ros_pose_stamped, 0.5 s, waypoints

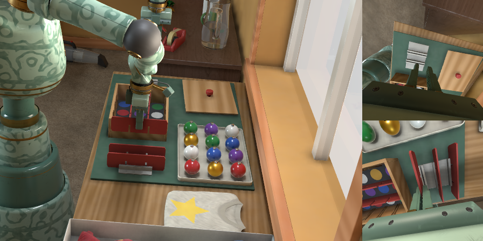R 350 -206 869, 1 0 -100, -29 -96 0, 3. L 508 240 958, 0 0 -100, 96 -29 0, 20. Base. Camera -31 -1631 1768, 29 81 -51, 95 -29 9
right_pose: {position: {x: 0.3504, y: -0.2064, z: 0.8690}, orientation: {x: -0.989, y: 0.147, z: -0.002, w: 0.002}}
right_gripper: {position: 0.0032}
left_pose: {position: {x: 0.5079, y: 0.2404, z: 0.9578}, orientation: {x: -0.802, y: -0.597, z: -0.001, w: 0.001}}
left_gripper: {position: 0.0204}
base: {forward: 0.0000, left: 0.0000, turn_left: 0.000}

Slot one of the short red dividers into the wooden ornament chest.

right_pose: {position: {x: 0.3794, y: -0.1107, z: 0.8890}, orientation: {x: -0.989, y: 0.146, z: -0.001, w: -0.002}}
right_gripper: {position: 0.0000}
left_pose: {position: {x: 0.5083, y: 0.2398, z: 0.9578}, orientation: {x: -0.800, y: -0.600, z: 0.001, w: 0.003}}
base: {forward: 0.0000, left: -0.0003, turn_left: 0.000}
